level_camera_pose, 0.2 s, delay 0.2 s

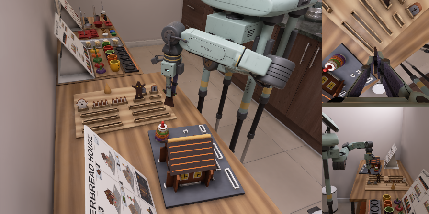R 53 494 788, 0 100 1, 44 -1 90, 7. Base. Camera 618, 2 59 81, 100 -3 0
R513623447500600501544499590007 B500500500

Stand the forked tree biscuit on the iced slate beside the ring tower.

R519624435500600501569500572008
